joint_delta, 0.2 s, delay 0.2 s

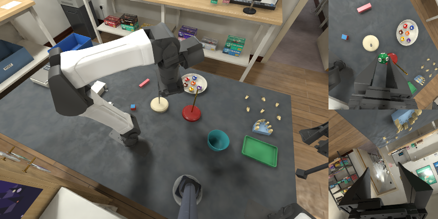R joints -15 -37 150 6 66 4, 358 -304 125, 87 19 -45, -8 96 25, 75. L joints 38 -23 108 83 109 -101, 285 245 214, 35 13 -93, 66 -74 15, 27. Camera -98 36 634, 49 28 -83, 50 -86 0

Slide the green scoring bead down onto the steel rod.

L501478521502503508498
